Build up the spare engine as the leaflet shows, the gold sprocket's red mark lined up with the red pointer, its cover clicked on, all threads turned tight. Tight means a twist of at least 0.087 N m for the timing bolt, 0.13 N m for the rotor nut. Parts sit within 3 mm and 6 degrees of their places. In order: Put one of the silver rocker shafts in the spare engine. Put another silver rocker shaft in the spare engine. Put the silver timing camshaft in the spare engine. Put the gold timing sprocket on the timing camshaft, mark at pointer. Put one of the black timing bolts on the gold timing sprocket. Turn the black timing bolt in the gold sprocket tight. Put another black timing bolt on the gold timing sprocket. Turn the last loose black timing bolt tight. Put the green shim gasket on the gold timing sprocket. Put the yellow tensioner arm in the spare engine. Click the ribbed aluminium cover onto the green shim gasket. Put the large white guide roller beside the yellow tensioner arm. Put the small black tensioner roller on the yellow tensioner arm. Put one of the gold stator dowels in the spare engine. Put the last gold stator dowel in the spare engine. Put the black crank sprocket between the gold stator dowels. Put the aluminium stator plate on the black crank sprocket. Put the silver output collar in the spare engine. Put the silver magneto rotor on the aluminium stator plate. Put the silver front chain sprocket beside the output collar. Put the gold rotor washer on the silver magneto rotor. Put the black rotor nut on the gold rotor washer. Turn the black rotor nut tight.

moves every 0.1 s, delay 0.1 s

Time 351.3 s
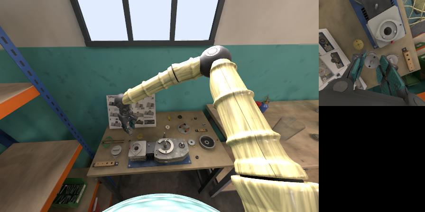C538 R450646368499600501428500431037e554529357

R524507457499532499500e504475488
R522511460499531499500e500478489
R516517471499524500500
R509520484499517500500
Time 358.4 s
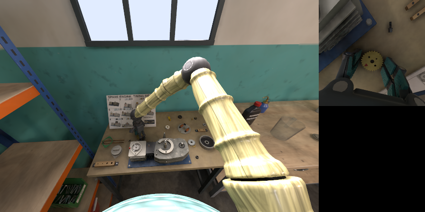C538 R459687387500600500436500577065e538542360

R500500500500500500497
hold
R500500500
hold
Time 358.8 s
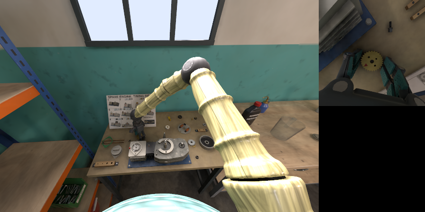C538 R459687387500600500436500577062e538542360

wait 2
R500500500500501500500
R500499499500501501460
R499499499500500501460
R499499500500500500460
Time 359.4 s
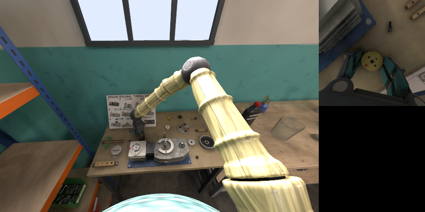C538 R459687387499600500437500578055e538542360

R500500500500500500490
R500500500501500500490
R500500500500500500490
R500500500500500500500
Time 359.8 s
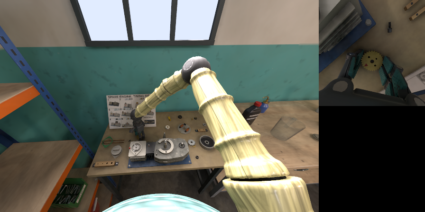C538 R459687387500600500437500578055e537542360

hold
hold
hold
hold
R500491500500492500500
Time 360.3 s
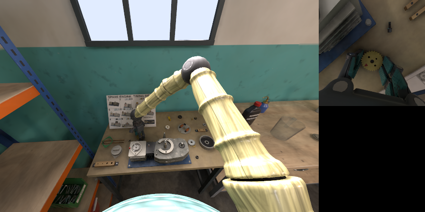C538 R459687387500600500437500578055e538541360

R500482499500483500500
R500476498500471500500e520496501
R500475497500462500500e524499502
R500475497500458500500e523498501
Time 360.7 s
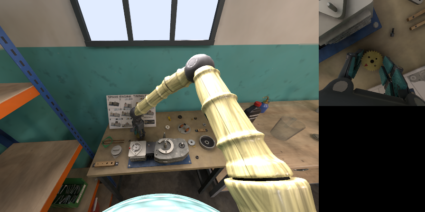C538 R459679387500600500415499553055e545539361

R500475495500457500500e521497500
R500475492500457500500e520497500
R500476490500458500500e519498500
R500479486500457500500e517498499
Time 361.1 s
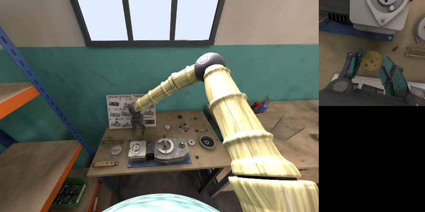C538 R459668384499600500400499491055e554538360

R500481484500457500500e516499499
R500484480500457500500e514501500
R501488478500458500500e512500500
R500493476500458500500e509502500
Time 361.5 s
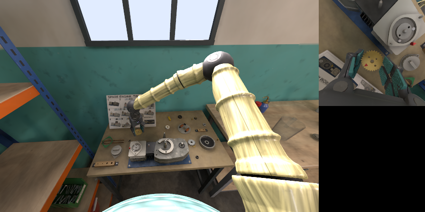C538 R460661376499600500426499433054e560537360

R500495475500457499500e507504501
R500498474500457499500e506506502
R500500474500457500500e505506502
R501502474499458500500e503505501
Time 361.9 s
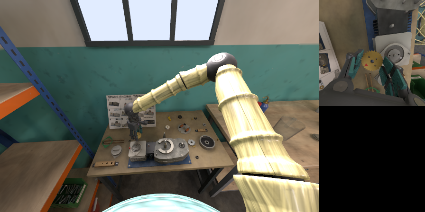C538 R460659365500600500482500402054e563539360

R501502474499458500500e501505501
R500503475500458500500e500507502
R500505476500459500500e500509503
R500509482500467499500e497509503
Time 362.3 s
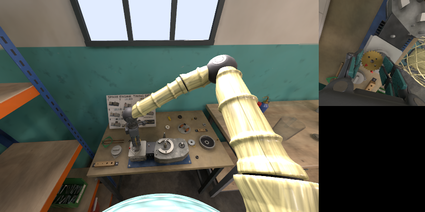C538 R460660354500600499544499410054e563542361

R500511489500477499500e496508503
R500507496500488500500
R500502499
hold
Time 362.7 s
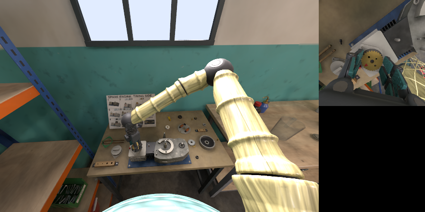C538 R460664350501600500569499427054e563544362

R500500499500500500500
hold
hold
R499501500
R498502499
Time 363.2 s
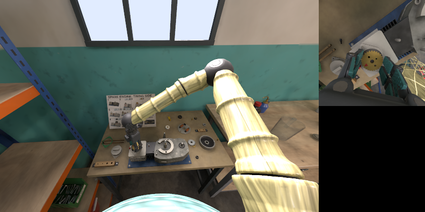C538 R460664350501600500569499427054e562544362

R498504498
R499505498
R499505499500499500500
R500505500
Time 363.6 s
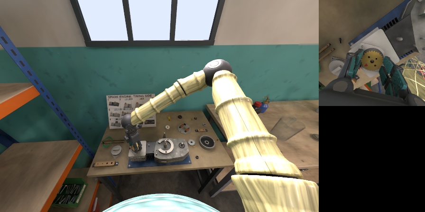C538 R460666350501600499569499427054e561545362

R500507499
hold
R500500500
hold
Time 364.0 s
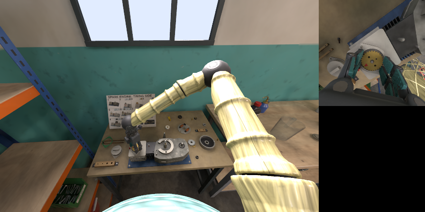C538 R460667350501600500569499428054e560546363

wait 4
R499500500500500500510
R499500500500500500508
hold
R500499499
hold
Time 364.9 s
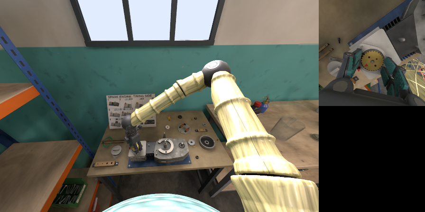C538 R460667350501600500569499428063e560546363

hold
R499485499
R498473501500503500500
R494477508500518500500e502488496
R491492517499534500460e496497499
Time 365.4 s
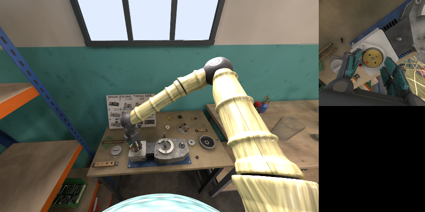C538 R459660350501600500566500425063e561541361

R488500523499542500460e490499500
R487501523500543500460e487497500
R487500521500542500500e488498500
R487499521500542500500e486496499
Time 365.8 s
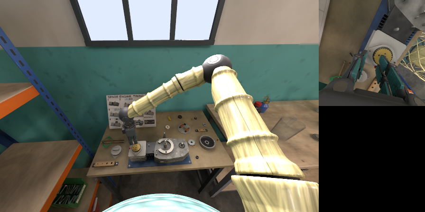C538 R454660359501600499509499400022e556540361

R488501523501543500500e485495498
R487502523501543500500e484495498
R487504521500543500500e483498499
R489506521501542500500e482498499
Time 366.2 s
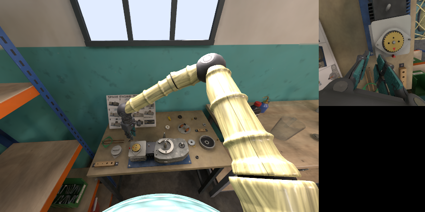C538 R448660369500600499448499415022e549539360

R489511519501542500500e480498498
R490515517501543500500e479500498
R492518514500543500500e479503499
R494521511500543500500e480504499
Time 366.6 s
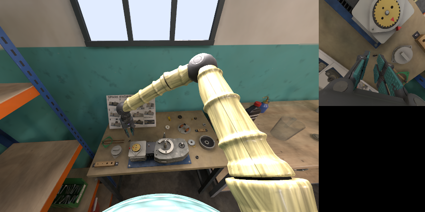C538 R444666377500600499407500464022e540539360

R496523507501542500500e479503498
R497524504501541500500e478502497
R498520503501535500500e482501497
R499515501500526500500
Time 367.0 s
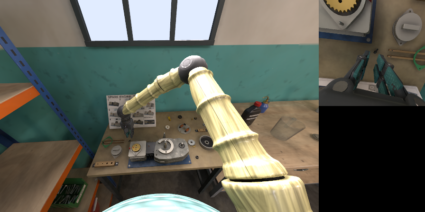C538 R442676380501600500403501525022e531541359

R501507500500514500500
hold
hold
hold
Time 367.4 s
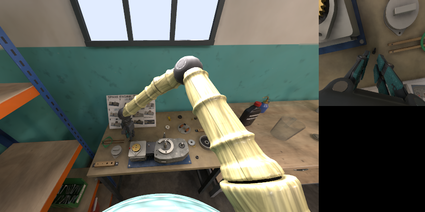C538 R442678381501600500409501542022e529541359

R499507500500500500496
R499514500500501500500
R500517500
R500515500
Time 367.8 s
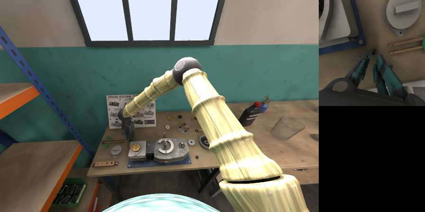C538 R442682381501600500409501542018e527543359

R500509500
hold
hold
hold
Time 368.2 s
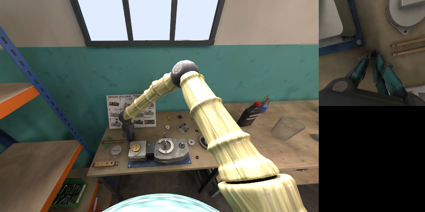C538 R442686381500600500409501542018e526545359

R500501499
R500504499e503505502
R500505500e502505502
R500505500500500501500
R500500500500500500500
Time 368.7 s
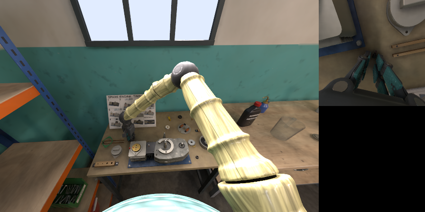C538 R442687381500600500409500542018e527546360

hold
hold
hold
hold
hold
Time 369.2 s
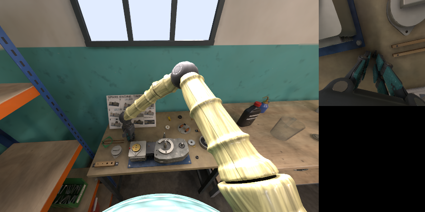C538 R442687381500600500409500542018e527546360

R499500500501500501500
R499500500501500501491
R499500500500500501490
hold
hold
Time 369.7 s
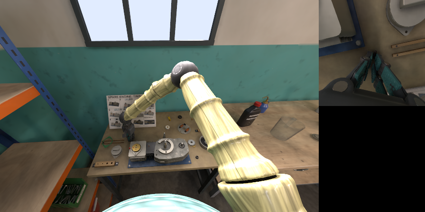C538 R442687381499600500409499542009e527546360

hold
R500499500500500500497
hold
R500500500
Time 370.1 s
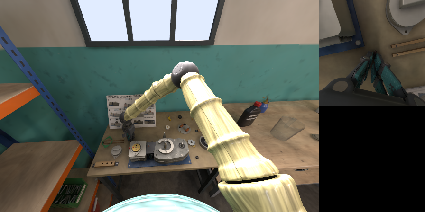C538 R442687381499600500409499542009e527546360

hold
R500498499500499500500
R501487499500496500500
R502474499500491500500e511486498
R505462497501482500500e520481498
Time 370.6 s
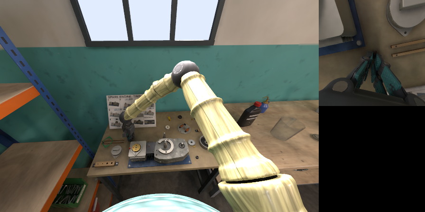C538 R442683380499600500408499538009e530542359

R510457493501475499500e527478497
R517458489500473499500
R524465483499472500500
R532474479500472500500e540481496
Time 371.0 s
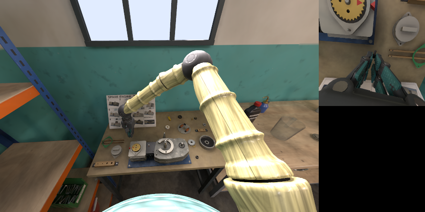C538 R448665377499600501400499503009e543532357

R537484475500472499500e540487497
R539493473500472499500
R540499473499472499500
R540501473499472499500e537495496
